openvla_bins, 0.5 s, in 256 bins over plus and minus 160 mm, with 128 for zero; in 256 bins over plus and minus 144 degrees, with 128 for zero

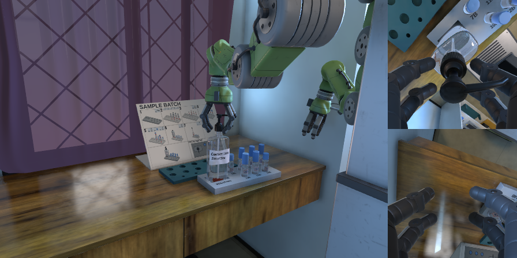R 490 16 1096, -17 92 36, -62 18 -77, 41, tips 19 -29 146, 18 29 147, -18 29 146, -18 -29 146. L 84 -3 930, -2 97 25, 96 8 -27, 41, tips 19 28 146, 18 -28 147, -18 -28 147, -18 28 146. Base. Camera 1206, 1 -97 -25

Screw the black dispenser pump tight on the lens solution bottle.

128 128 128 128 128 128 83 128 128 128 128 128 128 128 128 128 128 128 128 133 128 127 128 113 124 82 128 128 128 128 128 128 128 128 128 128 128 128 128 128 128
